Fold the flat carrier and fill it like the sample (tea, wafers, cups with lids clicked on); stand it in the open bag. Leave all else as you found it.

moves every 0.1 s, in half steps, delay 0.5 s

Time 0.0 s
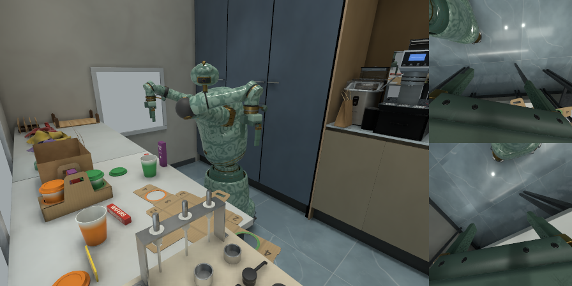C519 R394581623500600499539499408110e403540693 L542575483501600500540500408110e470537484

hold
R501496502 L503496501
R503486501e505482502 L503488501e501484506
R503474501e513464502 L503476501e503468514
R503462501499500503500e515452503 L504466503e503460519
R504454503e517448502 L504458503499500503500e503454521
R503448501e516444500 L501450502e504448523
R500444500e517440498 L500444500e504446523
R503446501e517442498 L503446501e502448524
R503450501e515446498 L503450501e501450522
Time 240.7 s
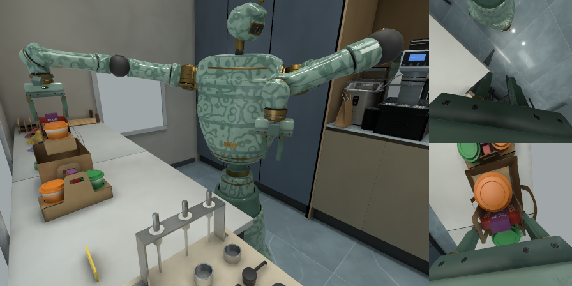C519 R345543455501600500423501436085e395495507 L547566412500600500597500475036e613483409

R501566502
R501568502
R501568502
R500564500
R501556502
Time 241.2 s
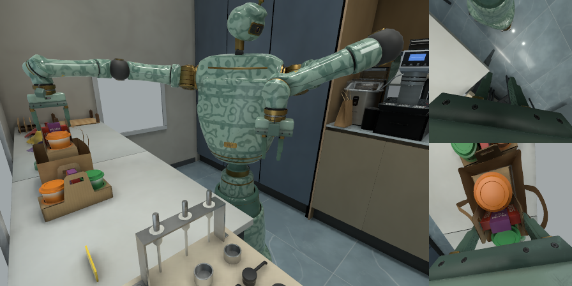C519 R345554456501600500423501436085e394498508 L547566412500600500597500475036e613483409

R503546501
R503538501
R500532500
R500524500
R501516502
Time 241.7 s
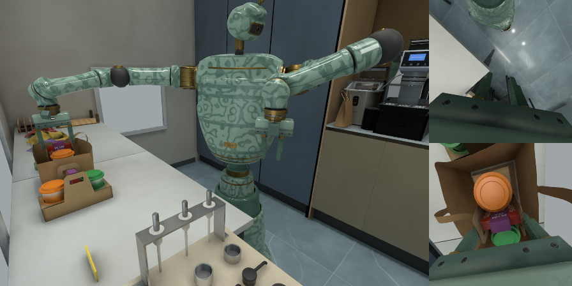C519 R345573456501600500423501436085e394506507 L547566412500600500597500475036e613483409

hold
R501500502
hold
R500498500
hold
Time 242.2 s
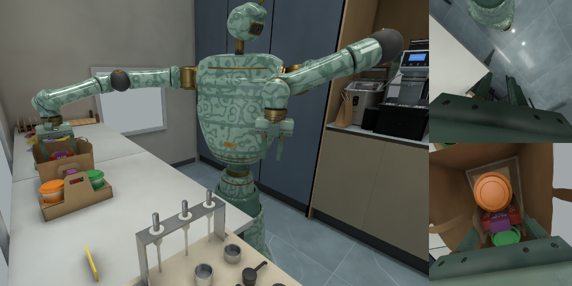C519 R345582455500600500423501436085e394510505 L547566412500600500597500475036e613483409

hold
hold
R501502502
R500506500e501498497
R500508500e503498496
R500498500
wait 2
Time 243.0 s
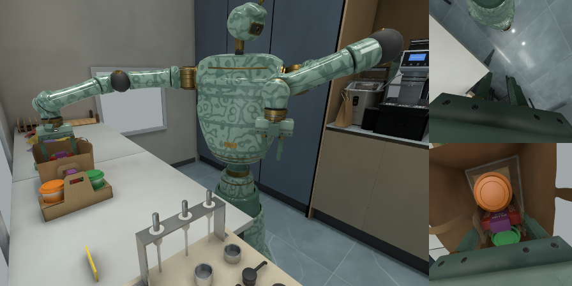C519 R345583456500600500423500436085e394511505 L547566412500600500597500475036e613483409

hold
hold
hold
hold
R503500501500500500505
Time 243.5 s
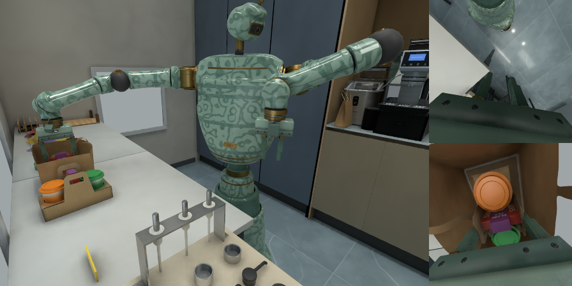C519 R345583456500600500423500436085e394511505 L547566412500600500597500475036e613483409

hold
hold
hold
R500498500498500501512
hold
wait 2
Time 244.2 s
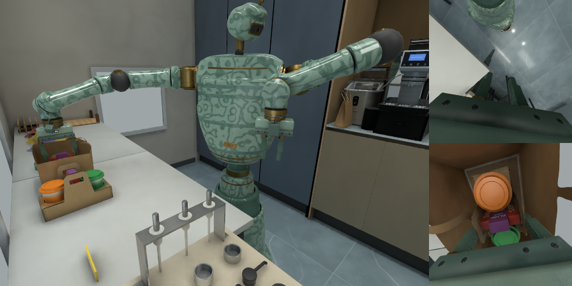C519 R345583456500600500423500436090e394511505 L548566412500600500597500475036e613483409

R501496502
R501484502
R500468500
R500454500
R501446502
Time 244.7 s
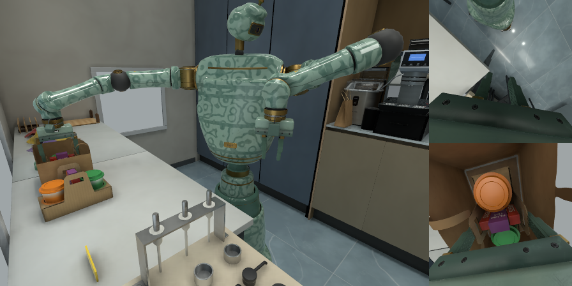C519 R345583455500600499423500436102e394510505 L548566412500600500597500475036e613483409

R500430500
R500412500
R500396500
R500390500
R500388500
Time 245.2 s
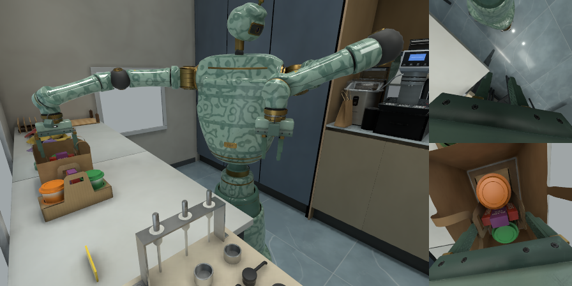C519 R345577455500600499423499436102e394508507 L547566412500600500597500475036e613483409

R502398499
R502422499503502501500
R500452500
R501478502
hold
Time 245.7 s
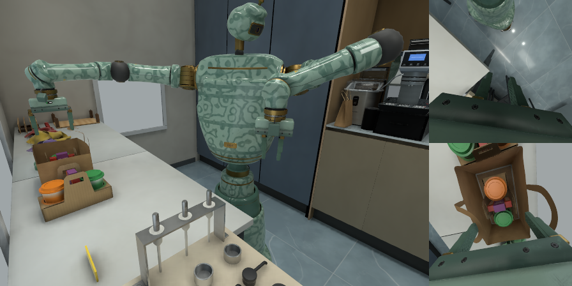C519 R345553456500600499423499436102e394499509 L548566412500600500597500475036e613483409

hold
hold
R500500500
hold
hold
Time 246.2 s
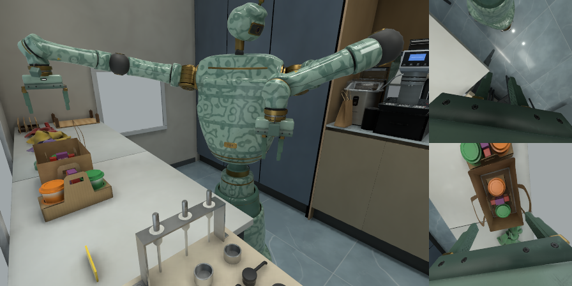C519 R345536456500600500423500436102e395493506 L548566412500600500597500475036e613483409

hold
hold
hold
hold
hold
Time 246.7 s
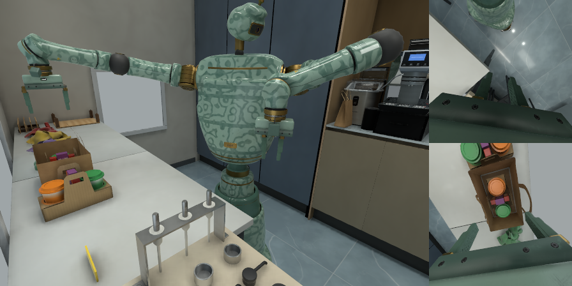C519 R345536456500600500423500436102e395493506 L548566412500600500597500475036e613483409

hold
hold
hold
hold
hold
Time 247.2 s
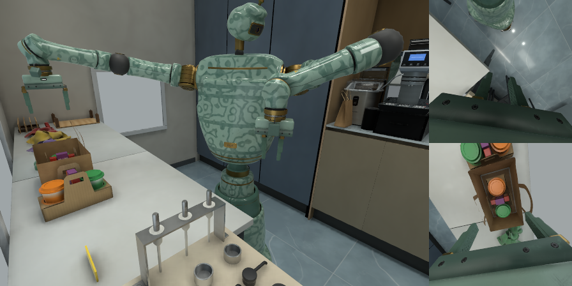C519 R345536456500600500423500436102e395493506 L548566412500600500597500475036e613483409

hold
hold
hold
hold
hold
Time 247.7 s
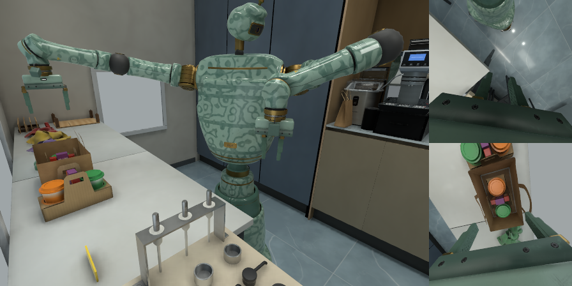C519 R345536456500600500423500436102e395493506 L547566412500600500597500475036e613483409

hold
hold
hold
hold
hold
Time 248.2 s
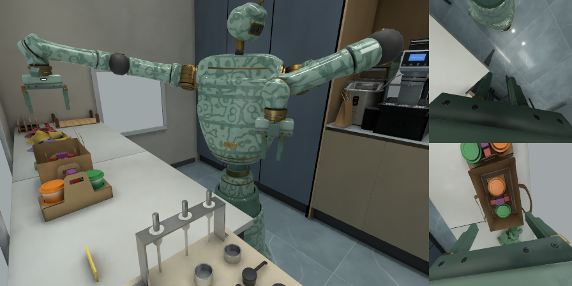C519 R345536456500600500423500436102e395493506 L548566412500600500597500475036e613483409

done
